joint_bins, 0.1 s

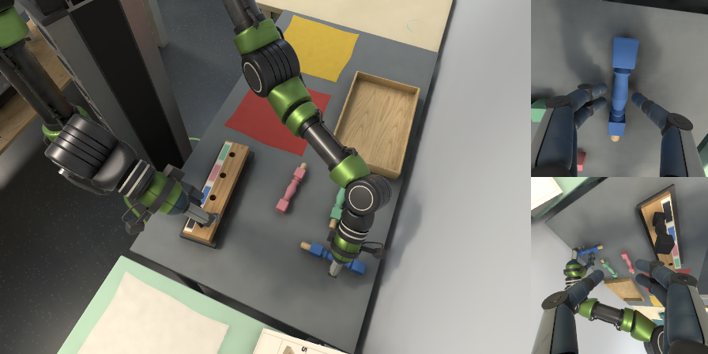R joints 3 4 140 21 -89 -166, 493 -142 242, 20 41 -89, -97 0 -23, 43, tips 0 -31 145, 12 29 147, -12 30 146. L joints -10 43 43 37 -67 113, 721 45 3, 0 0 -100, 37 -93 0, 34, tips 0 26 145, 12 -25 146, -12 -25 146. Torso joints 617. Base. Camera 759 -243 841, -34 34 -88, 71 71 0

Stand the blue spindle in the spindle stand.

128 128 128 128 128 128 87 128 128 128 128 128 128 128 128 128 128 128 128 128 128 128 51 128 127 128 128 129 128 128 129 128 128 128 128 128
